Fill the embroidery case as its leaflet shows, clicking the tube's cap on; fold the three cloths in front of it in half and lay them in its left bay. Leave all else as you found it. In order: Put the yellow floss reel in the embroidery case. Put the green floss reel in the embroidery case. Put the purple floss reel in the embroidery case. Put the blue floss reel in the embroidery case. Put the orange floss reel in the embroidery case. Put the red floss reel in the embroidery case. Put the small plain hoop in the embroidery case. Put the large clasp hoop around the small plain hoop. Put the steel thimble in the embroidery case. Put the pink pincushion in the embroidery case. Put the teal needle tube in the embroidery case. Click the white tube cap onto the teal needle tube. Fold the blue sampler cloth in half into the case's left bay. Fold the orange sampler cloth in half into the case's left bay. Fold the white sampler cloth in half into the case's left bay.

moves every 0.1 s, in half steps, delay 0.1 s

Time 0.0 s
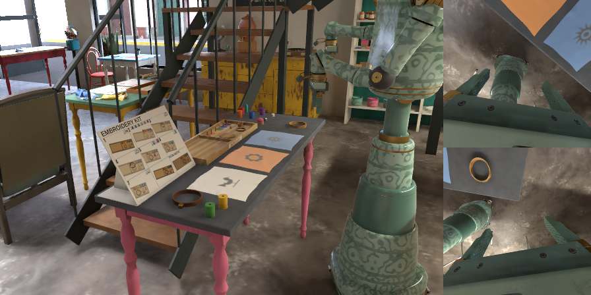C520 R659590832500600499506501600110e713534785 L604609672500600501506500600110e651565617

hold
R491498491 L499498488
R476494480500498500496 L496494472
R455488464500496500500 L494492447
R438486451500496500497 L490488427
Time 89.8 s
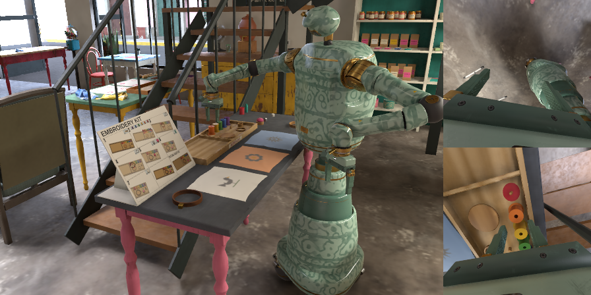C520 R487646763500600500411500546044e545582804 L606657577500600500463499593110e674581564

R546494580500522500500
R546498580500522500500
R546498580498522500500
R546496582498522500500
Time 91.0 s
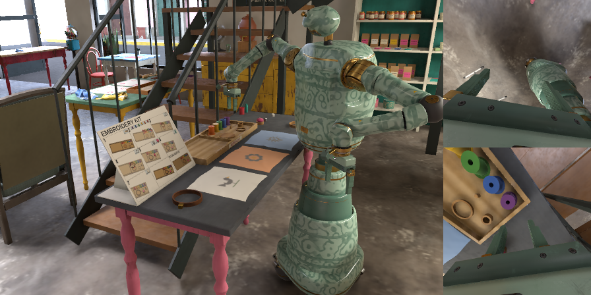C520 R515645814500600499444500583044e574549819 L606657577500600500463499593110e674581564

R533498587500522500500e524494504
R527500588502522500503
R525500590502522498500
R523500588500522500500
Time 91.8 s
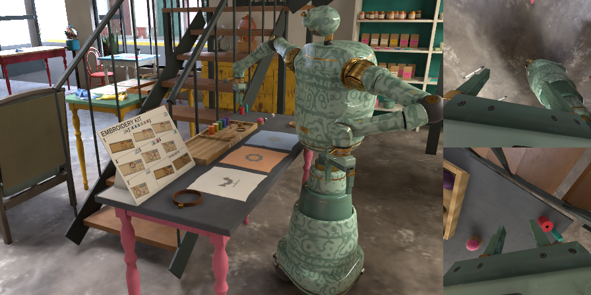C520 R526645851500600499473501596050e579550820 L606657577499600500463499593110e674581564

R523506586500522500500
R524512582500522500500
R515526557502514500500
R506534527502506500500
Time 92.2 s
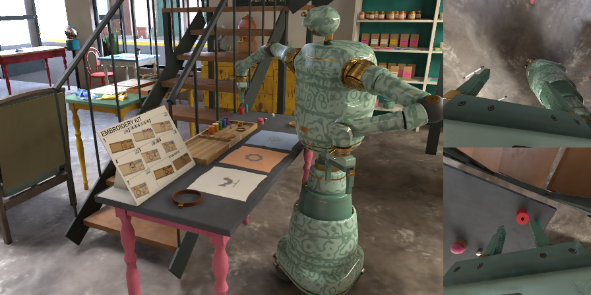C520 R531647869499600499489501599050e574558820 L606657577499600500463499593110e674581564

R501528508
R502516502
hold
hold
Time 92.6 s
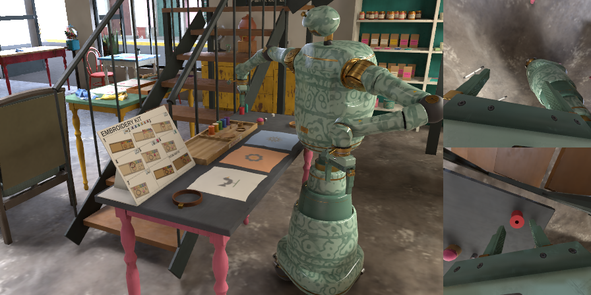C520 R531652871499600500490500599050e570563819 L606657577500600500463499593110e674581564

hold
R500506500
R500516500
R500526500
R500528500
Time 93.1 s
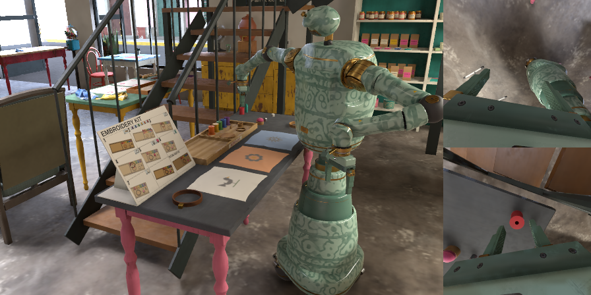C520 R531654871499600500490500599050e569565819 L606657577500600500463500593110e674581564

R500518500
R500508500e506514502 Le500498500
R502502500500500498500e510512501
Re510510501
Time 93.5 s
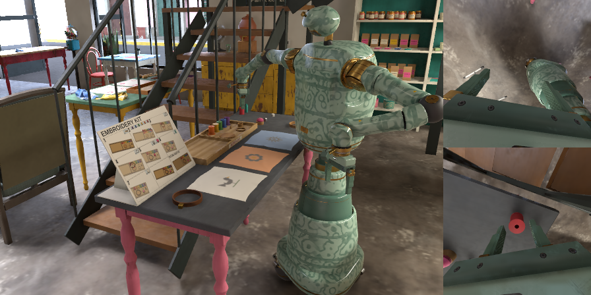C520 R531657871499600500489500599050e569568819 L605657577500600500463499593110e674581564

R502500498
Re512510503
Re514512501
R500502500e520524504
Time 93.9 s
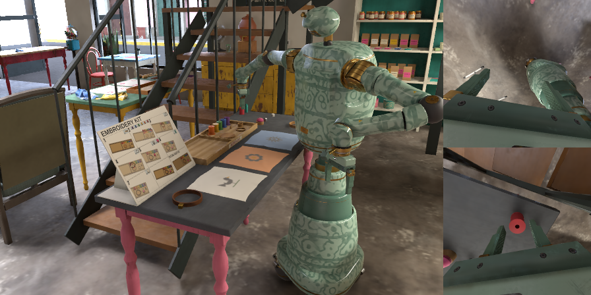C520 R531657871500600500489500599050e571570819 L606657577500600500463500593110e674582564

Re520520502
R500502498e516518503
Re516522503
R498500498e514524501
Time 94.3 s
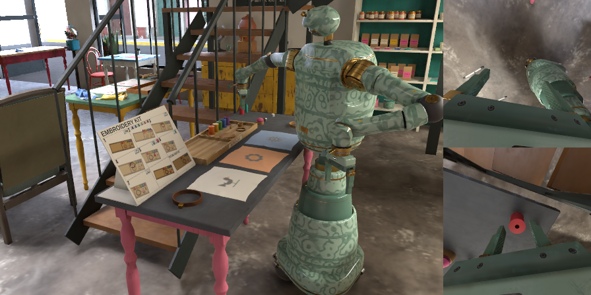C520 R531657871500600500489500599050e574574820 L605657577499600500463500593110e674581564

Re514526499
R500502498e512528499
R500500498498500500500e506528496
R500500498e506528494
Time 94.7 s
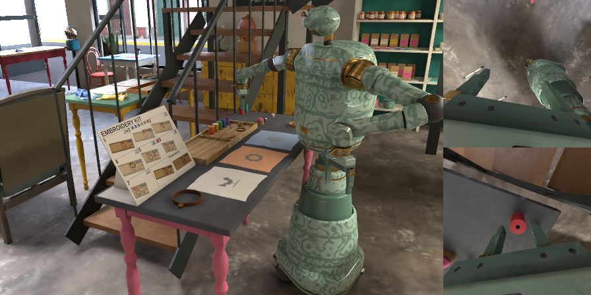C520 R531657871500600500489500599050e578579820 L606657577500600500463499593110e674581564

Re506532494
Re505530492
R500502500e503528490
Re499528490
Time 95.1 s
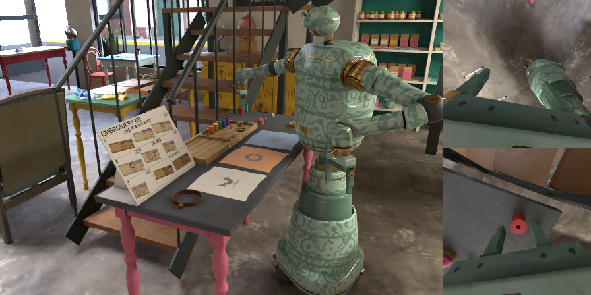C520 R531657871500600500489500599050e579585819 L606657577500600500463500593110e674581564

R500504500e497530490
R500516498e493524489
R500526498
R500524500
